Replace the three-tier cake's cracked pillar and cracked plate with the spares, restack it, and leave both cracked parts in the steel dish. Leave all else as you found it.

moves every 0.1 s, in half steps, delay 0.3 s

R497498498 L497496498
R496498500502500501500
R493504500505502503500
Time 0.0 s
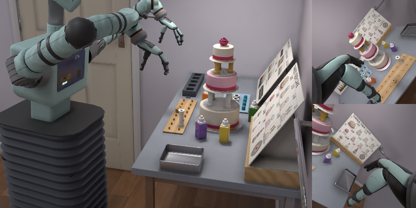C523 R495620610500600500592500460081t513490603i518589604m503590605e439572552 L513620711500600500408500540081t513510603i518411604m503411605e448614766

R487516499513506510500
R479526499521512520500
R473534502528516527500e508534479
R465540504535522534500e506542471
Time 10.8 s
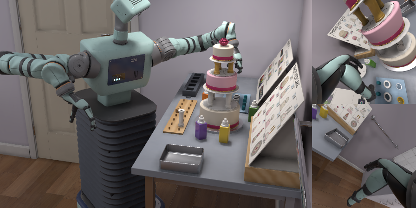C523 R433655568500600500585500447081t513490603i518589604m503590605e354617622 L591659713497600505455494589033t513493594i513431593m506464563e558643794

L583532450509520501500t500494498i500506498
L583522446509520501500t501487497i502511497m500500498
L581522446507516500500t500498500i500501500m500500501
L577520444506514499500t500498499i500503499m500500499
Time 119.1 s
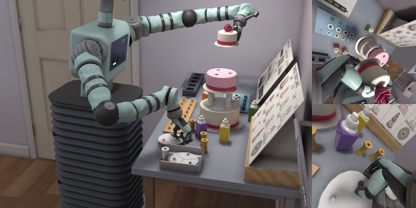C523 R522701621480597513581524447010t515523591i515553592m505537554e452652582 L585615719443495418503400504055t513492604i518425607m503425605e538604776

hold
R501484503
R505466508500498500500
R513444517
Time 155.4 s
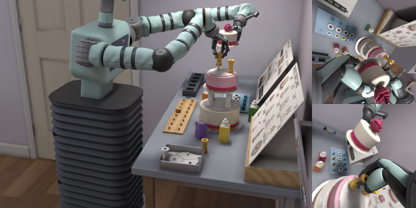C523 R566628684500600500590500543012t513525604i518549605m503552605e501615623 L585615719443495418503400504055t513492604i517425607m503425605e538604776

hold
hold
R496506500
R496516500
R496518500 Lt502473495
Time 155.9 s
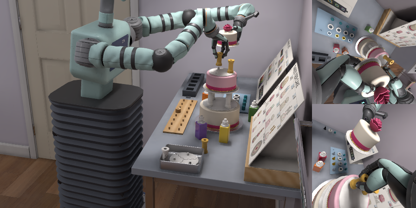C523 R566628684500600500590500543012t513525604i518549605m503552605e500615623 L585615719443495418503400504055t512492605i518425607m504425605e538604776

R496516500
R496510500
hold
hold
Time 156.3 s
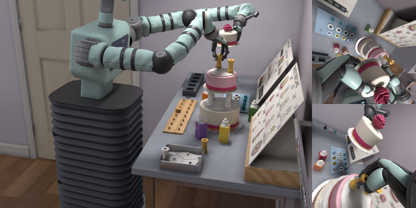C523 R566632684500600500590500543012t513525604i518549605m503552605e500617623 L585615719443495418503400504055t512492605i518425607m504425605e538604776

R497500498t501508498i499495498
Rt501504499i500498499m500498499
R497500498t500499500i500501500m500501500
Rt500499500i500501500
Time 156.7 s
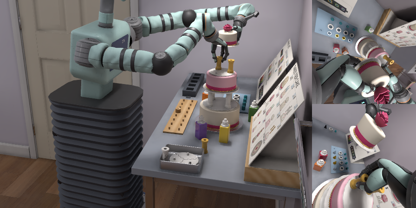C523 R566633684500600500590500543012t513525604i518549605m503552605e500618623 L585615719443495418503400504055t512492605i518425607m504425605e538604776

Rt500498500i500502500m500502500
Rt500498500i500503500m500503500
R497498498t500496500i500505500m500506500 Lt503473495i499515500
R497496498t500490500i500513500m500510500
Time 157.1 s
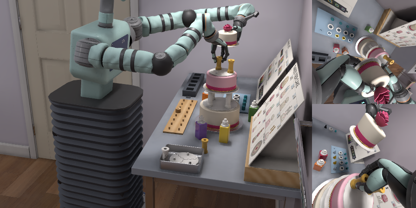C523 R566634684500600500590500543015t513523604i518550605m503553605e500618623 L585615719443495418503400504055t512492605i518425607m504425605e538604776

R496484500t500492500m500509500
R496472500t500495500
R497466498
R496466495500504500500e502486508
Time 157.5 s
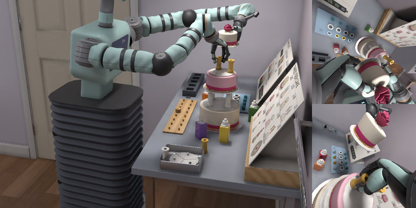C523 R566633684500600500590500543029t513518604i518558605m503560605e500618622 L585615719443495418503400504055t513492605i518425607m503425605e538604776

R492468483500512500500
R486472465500520500500
R480480441500528500500
R474486420500532500500
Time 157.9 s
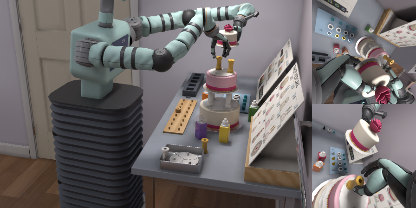C523 R566627684500600500591500541037t513515604i518564605m503564605e501615623 L585615720443495418503400504055t514492605i518425607m503425605e538604776

R472502409500534500500
R470518408500534500500
R470534408500534500500
R471544411499534502500e462528441
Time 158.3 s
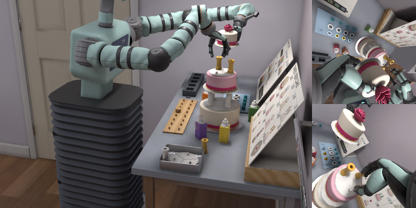C523 R562624670500600500598500520037t513515604i518564605m503564605e497612614 L585615719443495418503400504055t514492605i518425607m503425605e538604776

R473554415499532502500e460536447 Lt500473495
R474560418499528502500
R473566422499526502500
R476570426500526500500
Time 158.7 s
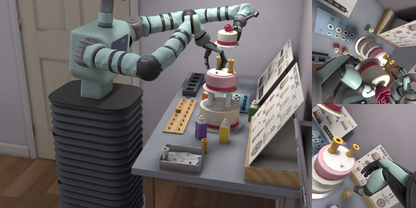C523 R556633650501600500600499494037t513515604i518564605m503564605e489615599 L585615719443495418503400504055t514492605i518425607m503425605e538604776

R478572430500526500500
R479576432499524502500
R481578436499522502500
R481580439500522500500
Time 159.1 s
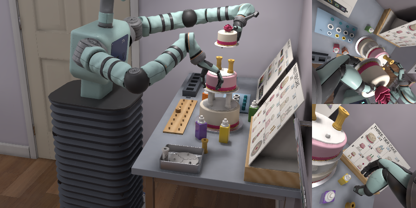C523 R551648633501600500597499474037t513515604i518564605m503564605e478623589 L585615719443495418503400504055t513492605i518425607m503425605e538604776

R482582442500522500500
R483582444500520500500
R487580452500518500500
R489572460498516499500
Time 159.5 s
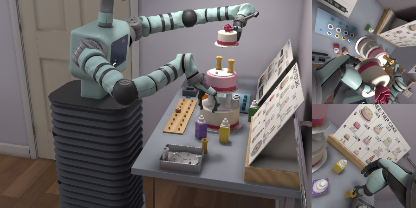C523 R548666619500600500591500458037t513515604i518564605m503564605e469632583 L585615719443495418503400504055t513492605i518425607m503425605e538604776

R491550476498514499500
R496530488500510500500
R498512496
R496502500498502499500
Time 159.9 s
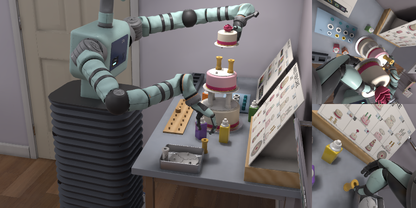C523 R545684609500600500584500446037t513515604i518564605m503564605e462640582 L585615719443495418503400504055t513492605i518425607m503425605e538604776

hold
hold
R498496499
hold
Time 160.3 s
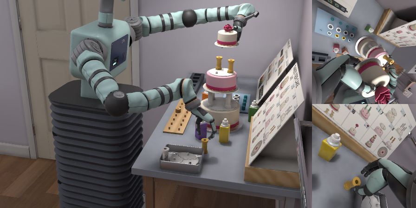C523 R545687609500600500582500443037t513515604i518564605m503564605e461642582 L585615719443495418503400504055t513492605i518425607m503425605e538604776

R497500501
R497508501
R497520501
R497534501
R499536502t500506500i500494500m500494500
R497526501t500512500i500489500m500489500
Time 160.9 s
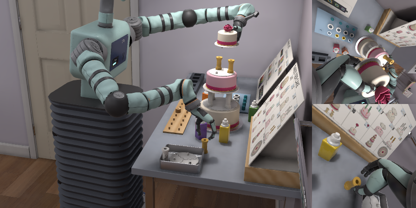C523 R545688608500600500582500443037t513515604i518564605m503564605e461643582 L585615719443495418503400504055t513492605i518425607m503425605e538604776

R497512501t500512500i500488500m500488500
R498502499t500511500i500489500m500489500
Rt500501500i500498500m500499500
R497498501t500504499i499497499m501500499
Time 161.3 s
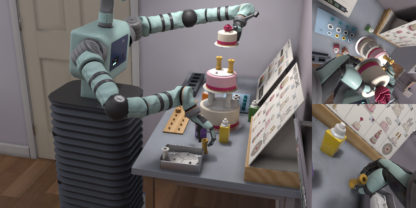C523 R545695609500600500582500443028t513519604i518560605m503560605e461647584 L585615719443495418503400504055t513492605i518425607m503425605e538604776

Rt501508497i499495498m501499498
hold
Rt501508498i500494498m500496499
Rt500506499i500495499
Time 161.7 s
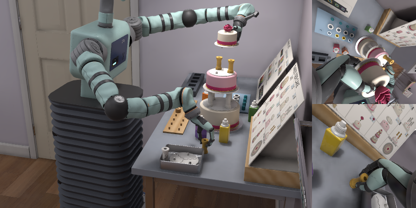C523 R545696609500600500582500443016t513525605i518553606m503553606e461647584 L585615719443495418503400504055t513492605i518425607m503425605e538604776

hold
hold
hold
hold
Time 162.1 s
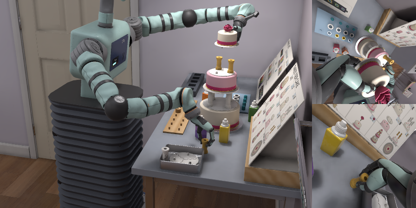C523 R545696609500600500582500443014t513526604i518552605m503553605e461647584 L585615719443495418503400504055t513492605i518425607m503425605e538604776

R499498502
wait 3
R497484501
R497472501
R500464504
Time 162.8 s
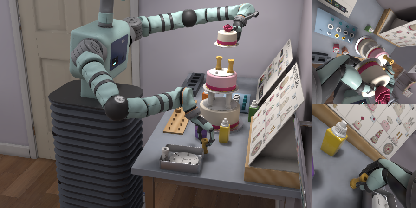C523 R545696609500600500582500443014t513525604i518552606m503553605e461647584 L585615719443495418503400504055t513492605i518425607m503425605e538604776

R500458512
R503448525 Lt499473495
R510434541
R512422552
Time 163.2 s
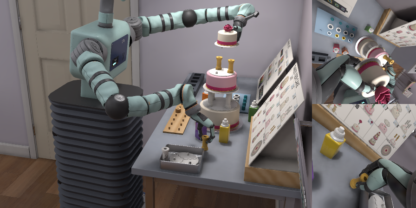C523 R545692609500600500582500443014t513525605i518552606m503553605e461645584 L585615719443495418503400504055t513492605i518425607m503425605e538604776

R513414558
R513410558
R512408557t501508498m500498500
R510408556 Lt502473495
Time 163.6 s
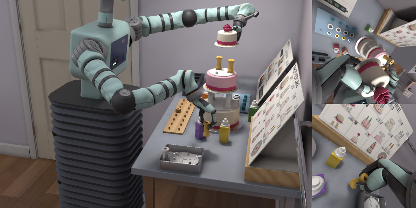C523 R548678618500600500582500443014t513525605i518552606m503553605e468641586 L585615719443495418503400504055t511492605i518425607m503425605e538604776

R511408554
R511408554
R511406554
R512410557
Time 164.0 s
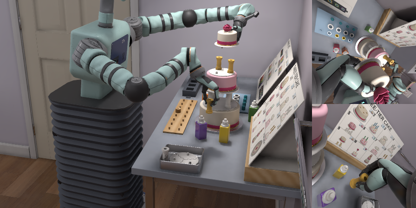C523 R551659630500600500582500443014t513526604i518552606m503553606e479631592 L585615719443495418503400504055t511491605i518425607m503425605e538604776

R513416562
R517428572
R519444580i500495498m500497498
R522468582t501509497i500494498m500496498e534480578
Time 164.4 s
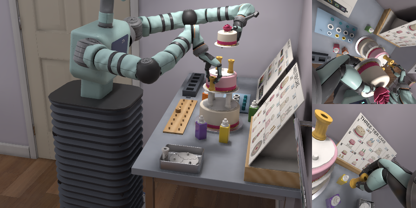C523 R555639643500600499582500443014t513526604i518552606m503553606e489615600 L585615719443495418503400504055t511492605i518425607m503425605e538604776

R521488577t501510497e531500576
R513500555 Lt503473495
R506504532
R501502513
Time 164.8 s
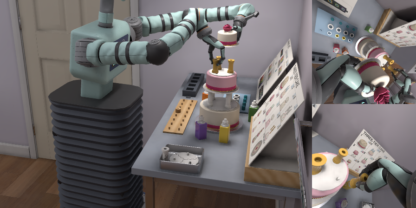C523 R560628660499600499582500443014t513526604i518551605m503553605e497604616 L585615720443495418503400504055t511492605i518425607m503425605e538604776

Rt501506498i499497499m500498499
hold
hold
Ri500496499
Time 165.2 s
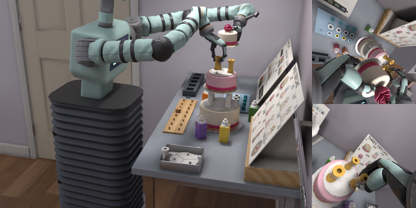C523 R563628669500600499582500443013t513526604i518551605m503553605e500604624 L585615719443495418503400504055t513492605i518424607m503425605e538604776

hold
hold
R495496497
hold
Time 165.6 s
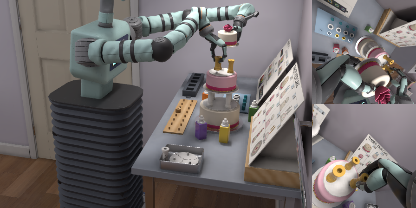C523 R563629669500600500582500443014t513526604i518552605m503553605e500604624 L585615719443495418503400504055t513492605i518424607m503425605e538604776

R494496499
hold
hold
R494506499
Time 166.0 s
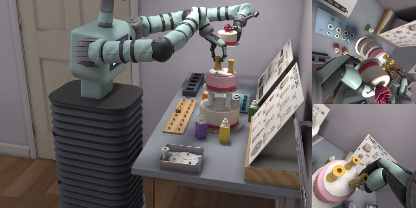C523 R563628668500600500582500443014t513526604i518552605m503553605e500604623 L585615719443495418503400504055t513492605i518424607m503425605e538604776

R494516499
R495518497
R496516500
R496508500
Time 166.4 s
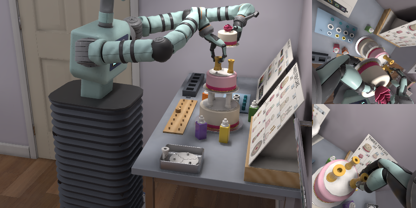C523 R562629669500600500582500443014t513526604i518552605m503553605e500605623 L585615720443495418503400504055t513492605i518424607m503425605e538604776

hold
hold
R497500498t500503499i500498499m500499500
R497502498t499500500i500499500m500499500
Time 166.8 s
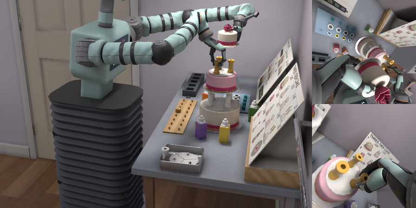C523 R562633669500600500582500443014t513526604i518552605m503553605e500607623 L585615719443495418503400504055t513492605i518424607m503425605e538604776

Rt500499500i500501500m500501500
Rt500498500i500502500m500502500
Rt500498500i500503500m500503500
Rt500497500i500504500m500504500
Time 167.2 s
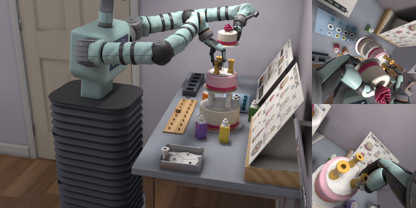C523 R562633668500600500582500443015t513525604i518552605m503553605e500607623 L585615719443495418503400504055t513492605i518424607m503425605e538604776

Rt500492500i500510500m500509500
R494494499t500492500i500509500 L492496497
R496484500 L490496486
R497472498t500499500i499501500m501501500 L486496473
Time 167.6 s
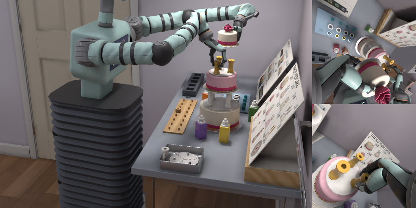C523 R562634668500600500582500443020t513523604i518555605m503556605e500608622 L585615719443495418503400504055t513492605i518424607m503425605e538604776

R495466497t500495500i499505500m501505500 L481496451
R492468495t500490500i499510500m501510500 L476494433498500499500
R480476483t500484500i500516500m500515500 L474494425
R466486467t500481500i500518500m500518500 L473496422498500499500
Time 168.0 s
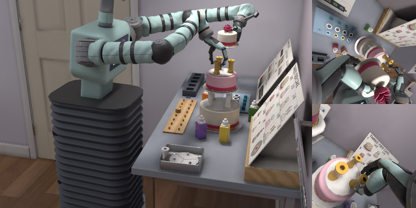C523 R562631668500600500582500443035t513516604i518563605m503563605e500606623 L584615717443495418503400504055t513492605i518424607m503425605e538605776

R448490447t500484500i500514500m500518500e475500437 L474496420498502499500
R437492430t500487499i500508499 L476496421
R434498428i500505499 L476500426
R434502435i500503499 L477504434
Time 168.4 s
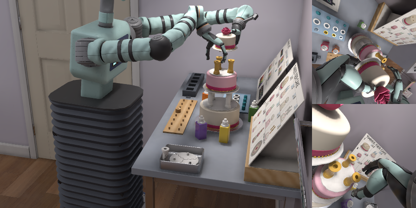C523 R559627665500600500582500443063t513502604i518578606m504577606e498602618 L579615701442495419502400505055t513492605i518424607m503425605e539608773

R450502455 L483504452498500499500
R469500474e480508471 L489504469
R485498490 L493502489
R494498499 L497498498
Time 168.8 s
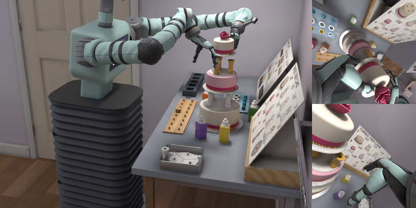C523 R545627650501600500582499443081t513490603i518586605m504589605e488600601 L575616685442495419502400505055t513492605i518424607m503425605e541610765

hold
hold
hold
hold
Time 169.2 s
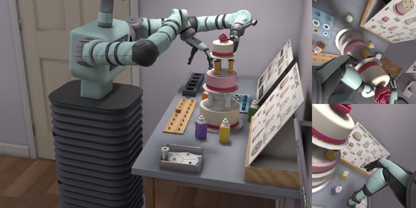C523 R541627647500600500582500443081t513489603i518589604m504589605e486600597 L574617681441495419502400506055t513492605i518424607m503425605e541611763

L496496502t500473495
hold
hold
hold
